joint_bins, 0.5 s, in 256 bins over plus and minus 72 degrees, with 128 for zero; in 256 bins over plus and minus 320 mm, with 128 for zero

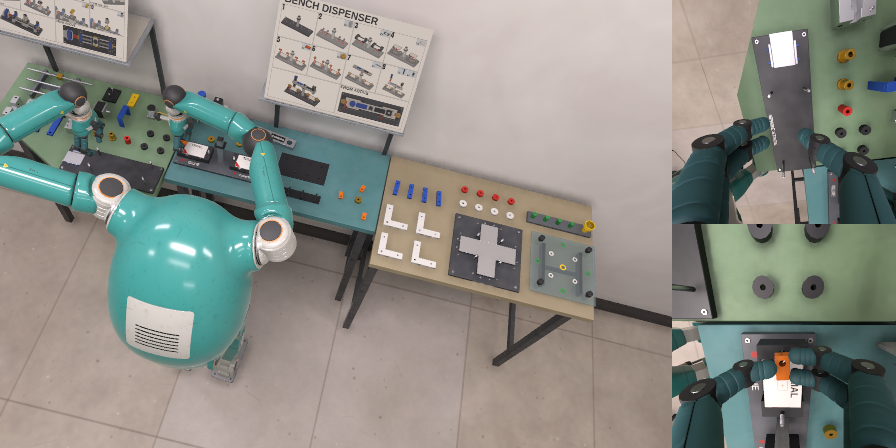R joints 122 7 -73 60 -90 92 -104, 468 185 849, -1 -1 -100, 100 6 -1, 11, tips 0 -15 128, 12 13 130, -12 12 130. L joints 111 128 -72 133 -67 89 21, 314 406 948, 1 0 -100, 98 -18 1, 30, tips 0 24 146, 12 -23 146, -12 -23 146. Torso joints 372. Base. Camera -600 -367 2462, 49 -1 -87, 21 -97 13

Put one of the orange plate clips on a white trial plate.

126 128 127 129 127 126 128 17 128 128 128 128 128 128 128 128 128 128 128 128 128 128 128 128 60 128 128 128 128 128 128 128 128 128 128 128 128 128
